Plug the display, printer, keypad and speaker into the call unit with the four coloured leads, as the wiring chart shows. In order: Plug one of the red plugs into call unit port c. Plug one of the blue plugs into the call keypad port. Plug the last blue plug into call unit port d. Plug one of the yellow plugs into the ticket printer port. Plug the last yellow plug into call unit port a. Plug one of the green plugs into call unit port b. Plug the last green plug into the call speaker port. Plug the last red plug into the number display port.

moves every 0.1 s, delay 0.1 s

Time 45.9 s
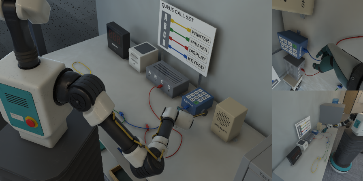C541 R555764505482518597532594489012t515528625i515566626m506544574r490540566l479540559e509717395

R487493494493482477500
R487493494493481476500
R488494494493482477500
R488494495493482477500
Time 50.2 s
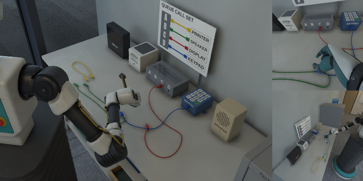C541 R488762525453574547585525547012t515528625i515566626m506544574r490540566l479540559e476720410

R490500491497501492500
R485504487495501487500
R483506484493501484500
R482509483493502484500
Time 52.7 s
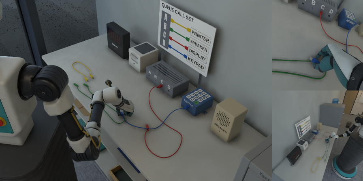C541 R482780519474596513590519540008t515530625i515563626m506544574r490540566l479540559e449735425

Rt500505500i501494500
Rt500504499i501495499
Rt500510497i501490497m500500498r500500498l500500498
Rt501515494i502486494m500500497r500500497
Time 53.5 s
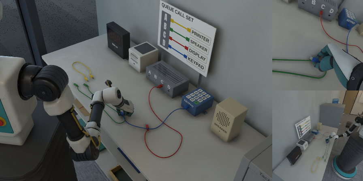C541 R482781518474596513590519540003t515533624i516558625m506544570r490540562l479540556e449735425

Rt501510497i500492497m500500497r500500497l500501498
Rt501512497i501490497m500500497l500500498
R499497500t502515496i502487496m500500497r500501497l500500498
R500485500500501500500t502519494i503483494m500500497l500501498
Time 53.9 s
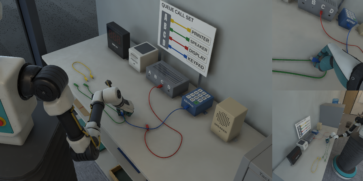C541 R482780518474596513590519540004t515533625i516559626m507544567r490540559l479541554e449735425

R502469501500502500500t502517494i503484494m500500497l500501498
R506452502500507499500t502511497i502489497r500501498
R512442504500513499500m500501498
R519446505499521498500t502513496i502488495r499501499
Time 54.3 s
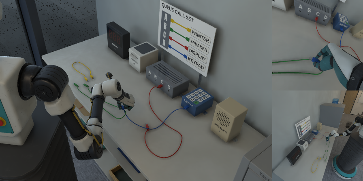C541 R484766519475596515593519533003t515533625i516559626m507544563r490541557l478541552e453734426

R525457507499527498500t502515495i502485494r499502499
R528470508499531498500t502517495i502484494
R528482508498530498500t502518494i502482494
R522491506498524498500t503520493i503481493
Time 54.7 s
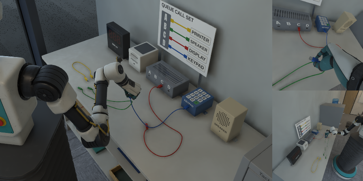C541 R497750522486597522598516489003t515534625i516559626m507545563r490543556l478542551e459731442

R515495504499518498500i503480492
R507498501500510498500t502517494i502483493
R502498500t502511497i501488496l500500499
Rt502509497i502491497
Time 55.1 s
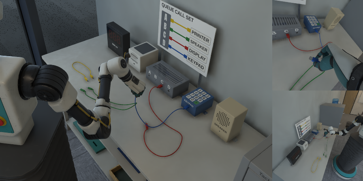C541 R502749523492597523595514473003t515533625i516559626m507545562r490543556l478542551e459730448

Rt502510497
hold
hold
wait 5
B503499500
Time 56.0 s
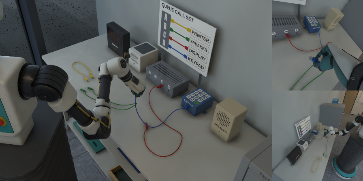C541 R502749523492597523595514473004t516533625i516559626m507545562r490543556l478542550e459730448

B511494500
B522488500
B531482501
B538479501
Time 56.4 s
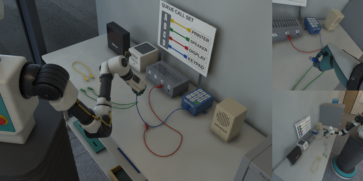C541 R504748526493597524595514473004t516533625i516559626m507545562r490543556l478542550e462730452

B540478501
B538479501
B533482501
B524487500
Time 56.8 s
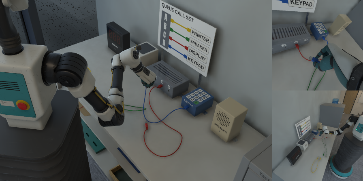C541 R518750546492597523595514474004t516533625i516559626m507545562r490543556l478542550e476730470

B513493500
hold
hold
hold
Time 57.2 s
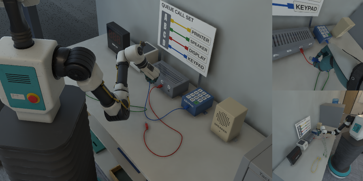C541 R521749550492597523595514474004t516533625i516559626m507545562r490543556l478542550e478730473

hold
hold
hold
hold
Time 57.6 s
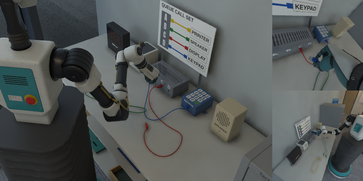C541 R521749549492597523595514474004t516533625i516559626m507545562r490543556l478542550e478730473

hold
R499498499500501499500
R500499497501506498500
R502501494502513496500
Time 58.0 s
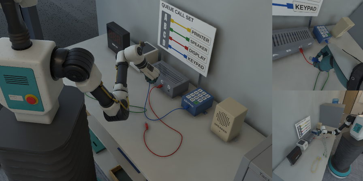C541 R521749549493597523595513473004t516533625i516559626m507545562r490543556l478542550e478730474

R505506492502520493500
R508511492502526492500
R513518495503528491500
R518525499503527491500
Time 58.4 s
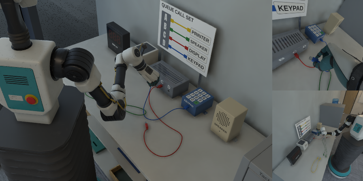C541 R525753547511596526583506444004t516533625i516559626m507545562r490543556l478542550e473731477

R523534505502522492500
R526539510501517494500
R522534511501510497500t502512496i501488496
R515523510501504498500t502514496i501487496
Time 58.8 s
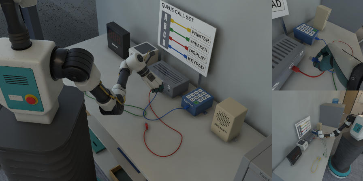C541 R534766548527594523564500423004t516533625i516559626m507545562r490543556l478542550e473729484

R507511505501501499500t502516495i502485495
R501502501t502517495i503483494
Rt502515495i503484494
Rt501509498i501490497
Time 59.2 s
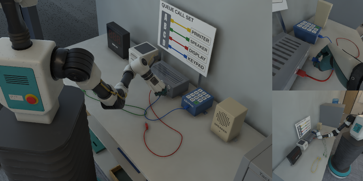C541 R539773551529593522561500421003t516534624i516559626m507545562r490543556l478542550e473726488

Ri501490497
hold
R501498500500498500500t501510497
R503498503500495500500
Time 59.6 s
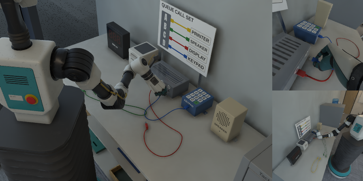C541 R539773551529593522561500421004t516533625i516559626m507545562r490543556l478542550e473726488

R504498503500495500500
hold
hold
hold
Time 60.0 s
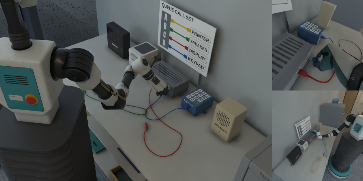C541 R540773552527593524565500424004t516533625i516559626m507545562r490543556l478542550e474726488

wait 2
R499498499
R499498498
hold
R499498499
hold
Rt501511497i502489496l500500501
R500498501i502488496
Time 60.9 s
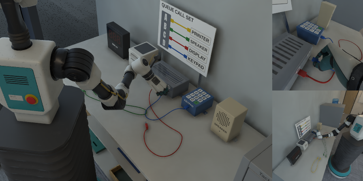C541 R540773552527593524565500424004t516533625i516559626m507545562r490543556l478542551e474726487

Rt500512497
R501498502l501500500
R502498502
R503497502t501512496
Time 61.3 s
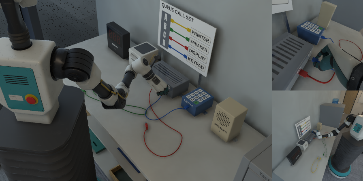C541 R541773553527593524565500424004t515533625i516559626m507545562r490543556l478542551e474726488

R503497502
R503498503
R504498503t502513496i502487495
R503498503t504515495i503484494
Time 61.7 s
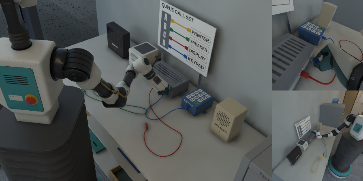C541 R542773553527593523565500424003t513534624i516560626m507545562r490543556l478542551e475725490

Rt505516495i503481493
Rt507518494i504479492
Rt507520493i504477491
Rt508522492i505475490
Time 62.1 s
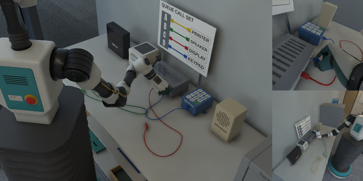C541 R543773553527593523565500424002t512535624i516560626m507545562r490543556l478542551e475725490

R497497501i503474489
R494497499
R492498495i505476490
R491498494t505519493i504479492
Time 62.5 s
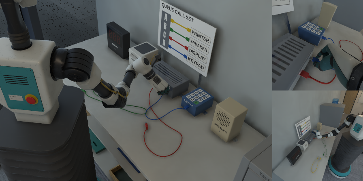C541 R541773553527593524565500424003t516534624i516559626m507545562r490543556l478542551e475725489

R493498495t501513496i502486495
Rt500510497i502488496
hold
Rt500511497
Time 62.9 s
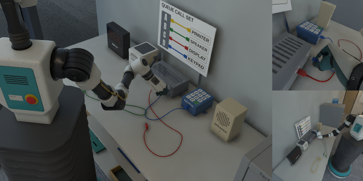C541 R539773552527593524565500424004t518533625i516559626m507545562r490543556l478542551e474727487

R500499500500499500500i502489496
R501500500501495500500t500510497
R502501499501492499500i501490497
R502500498501493499500i501491497
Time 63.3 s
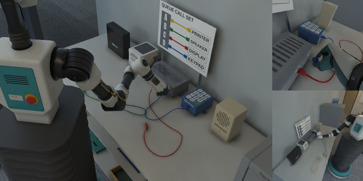C541 R540773552526593526570501429004t517533625i516559626m507545562r490543556l478542551e474727485

R500499498t500510497
Rm500500501
Rt500509497r500500501
hold
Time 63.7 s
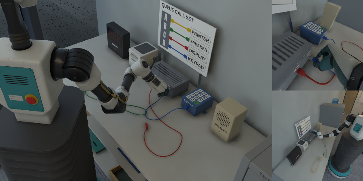C541 R540773552526593527572501431004t517533625i516559626m507545563r490543556l478542551e475728483

R500499500499502500500t500509498r500499501l500500501
R501499501499504501500
R502498503m500500501
R502498502i501492498
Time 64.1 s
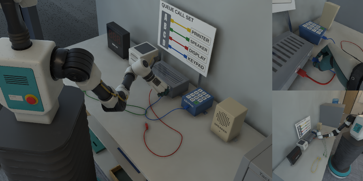C541 R541774552526593526569501428004t516533625i516559626m507545563r490542557l478542552e475727486

R502498502
R503498502
R503497503
R504497504i502490496l501500500
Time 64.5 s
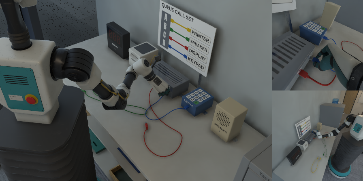C541 R542774553526593525569501428004t515533625i515560626m507545564r490542557l478542552e475726487

Rt503511497i502488496
R502499501t502512496i502487495m500500499r500501499
Rt503515495i502486495l500500499
Rt503516495i502485495
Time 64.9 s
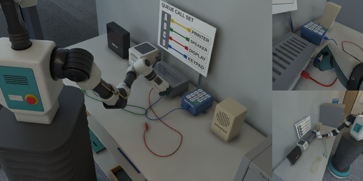C541 R543774554526593525569501428004t514533625i516558625m507545564r490543557l478542552e476725488

Rt504518494i503484494
hold
hold
Rt505516495i502486495
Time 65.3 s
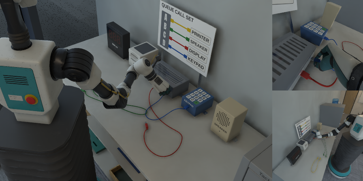C541 R543774554526593525569501428001t514534624i516557625m507545563r490543556l478542551e476725488

hold
hold
R496498498
R493498495
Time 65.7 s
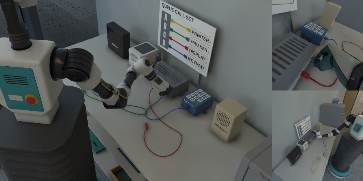C541 R543774554526593525569501428001t514534624i516557625m507545563r490543556l478542551e476725488

R491498494t504514496i502487496
R491498494t502508497i501492497m500500499
R494498496t501507498i501493498m499500500
R497498497t500506498i501492497m500500501l501500501
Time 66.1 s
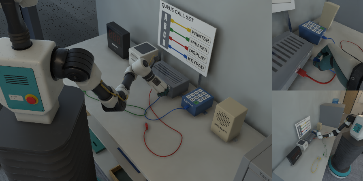C541 R540774552526593526570501428002t517534624i516558626m507545563r490543556l478542551e474727485

Rt500507498r500499501
hold
hold
hold
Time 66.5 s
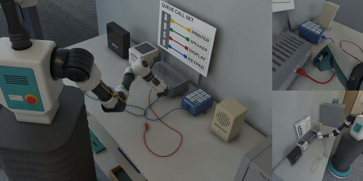C541 R540774551526593526570501428003t517534624i516558626m507545564r490542557l478542552e474727485

hold
hold
hold
hold
hold
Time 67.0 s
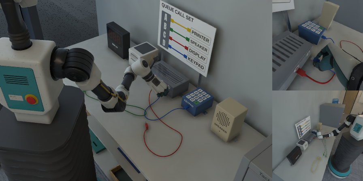C541 R540774551526593526569501428003t517534624i516559626m507545564r490542557l478542552e474727485

hold
hold
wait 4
Rt499508498
hold
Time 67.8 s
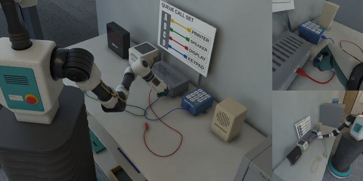C541 R540774551526593526569501428003t517533625i516559626m507545564r490542557l478542552e474727485

hold
R500496503
R502493506
R502494506
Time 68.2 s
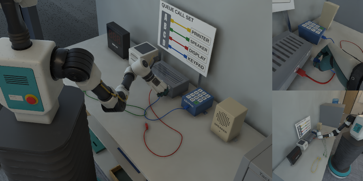C541 R540773552526593526569501428004t515533625i516559626m507545564r490542557l478542552e474727485

R502496503
R502498502
R503498501
R503498501
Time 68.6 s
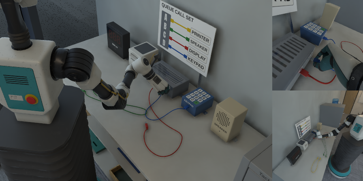C541 R542772554526593526569501428004t515532625i516559626m507545564r490542557l478542552e475726488

R502498502
R503498503
R503498503
R503497503t504511497i502490497
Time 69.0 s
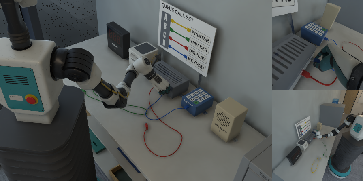C541 R543772555526593525569500428004t514533625i516559626m507545564r490542557l478542552e476725489

R501498502t504512496i502488496r500501499
Rt505514496i502487495m500500499l500500499
Rt505514496i502485495
Rt505515495i503484494
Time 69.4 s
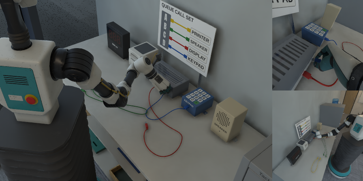C541 R544772555526593525569501428003t514534624i516559626m507545564r490543557l478542552e476724490

Rt505516495i503483494
Rt504515495i503484494
hold
hold
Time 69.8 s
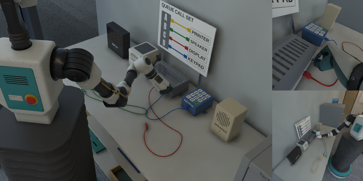C541 R544772555526593525569501428001t516535624i516557625m507545563r490543556l478541551e476724490

hold
hold
hold
hold
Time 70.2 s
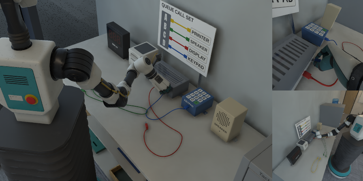C541 R544772555526593525569501428001t516535624i516557625m507545563r490543556l478541551e476724490

hold
hold
hold
hold
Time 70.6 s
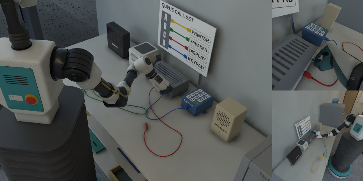C541 R544772555526593525569501428001t516535624i516557625m507545563r490543556l478541551e476724490

hold
hold
hold
hold
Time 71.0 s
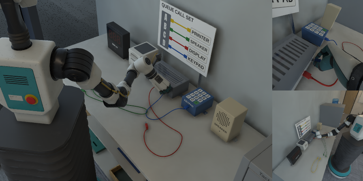C541 R544772555526593525569501428001t516535624i516557625m507545563r490543556l478541551e476724490

hold
hold
hold
hold
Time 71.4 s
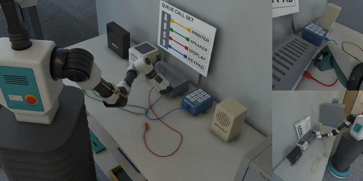C541 R544772555526593525569501428001t516535624i516557625m507545563r490543556l478541551e476724490

hold
R495498497
R490498493500501500500
R485500490499503500500t502513496i502487495r500500499
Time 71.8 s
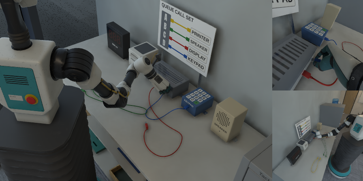C541 R543772555526593526569501428001t517535624i516558625m507545563r490543556l478541551e476725489

R483502488498504501500t500508498i501491497
R487507484498505502500t499507498i500493498
R494511483498505502500m500500501r500500501l500500501
R498513488499504501500
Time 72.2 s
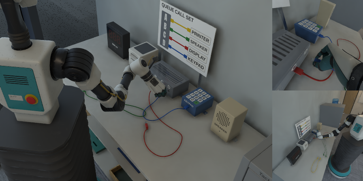C541 R537776548525594521564500423004t517533625i516559626m507545563r490543556l478541551e473728485

R499512494l501500501
R498509499
R498506500
R499503500
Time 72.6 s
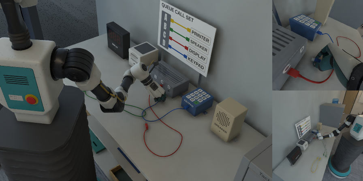C541 R537780547525595520563500422004t517533625i516559626m507545564r490543557l479541552e473728485

R499501500
R499500499
Rt500506498i501493498
R499499499t500502499i500498499
Rt500499500i500501500
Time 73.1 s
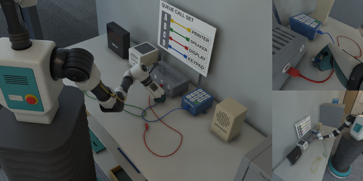C541 R537781547526594521563500422004t517533625i516559626m507545564r490543557l479541552e472728485

Rt500497500i500504500
Rt500495500i499506500
Rt499493500i499510500m500500502r500499502l500500502
R499497500t498493500i499509500m500497505r500497504l500499503
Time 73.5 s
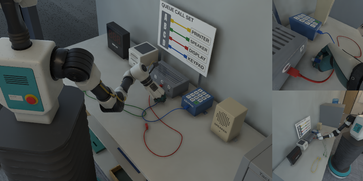C541 R537781547525594521563500422008t517530625i516562626m507545564r490543557l479541552e472728485

R499489500t497494500i499508500m500499504r500499504
R499480500t498499500i500502500m500498505l501497504
R495473503t499502500i500498500m499499504r500500502l501498503
R489470507t500503500r500500502l501499503
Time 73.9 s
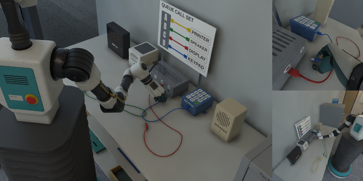C541 R537777547525595521563500422019t515523625i515571626m507543569r490541561l478540555e473728485

R485468512i500497500m500500502r500500502l500500502
R484471513m500501502r500500502
R489480509r500500502l500500502
R495492503
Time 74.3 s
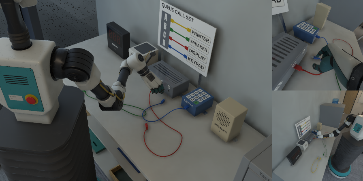C541 R532765551525594521563500422014t515526625i515568626m507542572r490541564l479539558e471727488

Rm500501502r500499501
Rr500499501
R500500498500499500500t500502500i500498500
R503506492503495497500t500501500
